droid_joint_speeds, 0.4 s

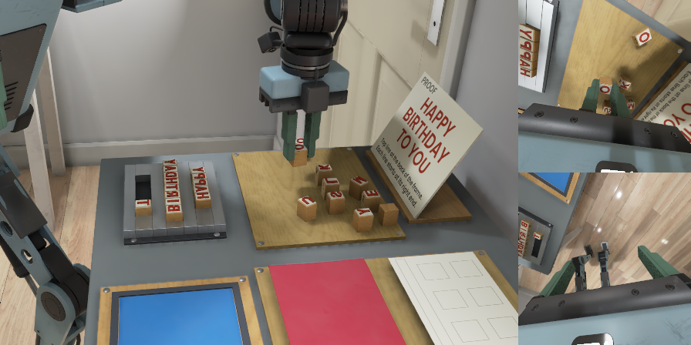R joints 143 49 -87 126 -68 97 -102, 387 -192 194, 0 0 -100, 0 -100 0, 110. L joints 122 42 -90 96 90 -91 -159, 546 222 63, 0 0 -100, 54 84 0, 20. Torso joints 340. Base. Camera 963 -470 493, -50 71 -51, 81 59 4

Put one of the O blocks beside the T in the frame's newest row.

[0.00, 0.00, 0.00, 0.00, 0.00, 0.00, 0.00, 0.00, 0.02, -0.06, 0.04, 0.18, 0.03, -0.04, 1.34, 1.00, -0.001, 0.000, 0.000, 0.000]
